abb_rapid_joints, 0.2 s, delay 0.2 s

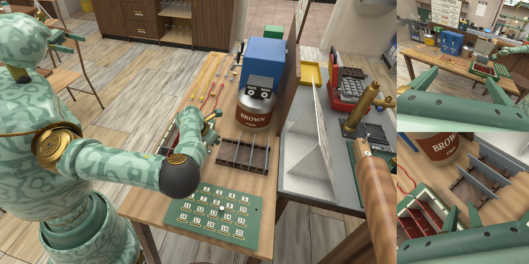R joints 126 66 -126 119 -140 66 51, 558 -333 112, 57 -4 -82, -8 -100 0, 24. L joints 12 45 58 129 -98 104 -51, 376 362 332, 66 -72 -21, -74 -67 -1, 110. Torso joints 242. Base. Camera 73 -750 769, 50 52 -69, 73 -69 0
T_ROB_R: MoveAbsJ [125.8,65.6,-125.9,118.8,-140.3,65.8,51.4], vmax, fine, tool0;
T_ROB_R: g_MoveTo 23.8;
T_ROB_L: MoveAbsJ [12.3,45.2,57.9,129.1,-98.4,104.2,-51.4], vmax, fine, tool0;
T_ROB_L: g_MoveTo 110.0;
Set_torso [242.3];
Set_base [0.0,0.0,0.0];

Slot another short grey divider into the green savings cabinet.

T_ROB_R: MoveAbsJ [122.5,69.0,-122.2,105.3,-117.1,50.7,17.3], vmax, fine, tool0;
T_ROB_L: MoveAbsJ [12.2,45.2,57.8,129.1,-98.5,104.1,-51.4], vmax, fine, tool0;
